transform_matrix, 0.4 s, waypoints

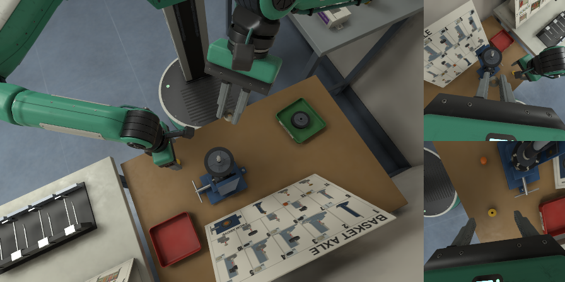R 545 -217 145, 8 12 -99, 100 -7 7, 79. L 593 -59 415, 39 -39 -83, -72 -70 -1, 20. Base. Camera 757 -125 812, -30 4 -95, 34 94 -7
right matrix: 0.056 0.995 0.079 0.545 0.991 -0.065 0.121 -0.217 0.125 0.072 -0.990 0.145; gripper: 0.079
left matrix: 0.579 -0.716 0.389 0.593 -0.601 -0.698 -0.390 -0.059 0.551 -0.009 -0.835 0.415; gripper: 0.020
base: 0.000 0.000 0.000

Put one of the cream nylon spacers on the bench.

right matrix: 0.427 0.873 0.237 0.552 0.845 -0.478 0.241 -0.194 0.323 0.097 -0.941 0.227
left matrix: 0.564 -0.738 0.370 0.556 -0.620 -0.675 -0.400 -0.031 0.545 -0.004 -0.838 0.280; gripper: 0.011
